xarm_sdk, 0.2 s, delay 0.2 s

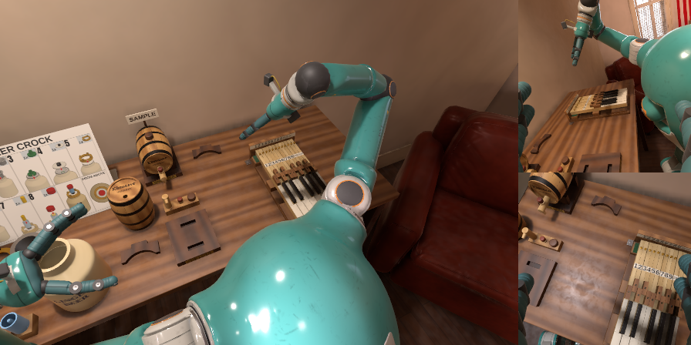R 374 -217 361, 58 6 -81, 10 -99 0, 126, tips 0 -75 145, 12 74 146, -12 73 147. L 279 273 393, -8 -99 -7, -93 10 -35, 126, tips 0 75 145, 12 -74 147, -12 -74 147. Base. Camera -116 203 893, 51 -42 -75, -64 -77 0
right.set_servo_cartesian([374.0, -217.1, 361.2, -179.9, -35.7, 5.7])
right.set_gripper_position(850)
right.move_thumb(0.0, -75.3, 145.3)
right.move_index(11.5, 74.4, 146.4)
right.move_middle(-11.5, 73.2, 146.5)
left.set_servo_cartesian([279.3, 272.8, 392.6, -101.3, -69.0, -173.9])
left.set_gripper_position(850)
left.move_thumb(0.0, 75.1, 145.4)
left.move_index(11.5, -74.1, 146.5)
left.move_middle(-11.5, -74.1, 146.5)
base.move(0.0, 0.0, 0.0)

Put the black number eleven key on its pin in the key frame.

right.set_servo_cartesian([375.4, -202.0, 373.1, -180.4, -37.8, 7.9])
right.move_thumb(0.0, -75.1, 145.1)
right.move_index(11.5, 74.3, 146.4)
right.move_middle(-11.5, 73.0, 146.9)
left.set_servo_cartesian([279.0, 272.8, 392.8, -101.2, -69.0, -173.9])
base.move(-0.1, -0.1, 0.0)
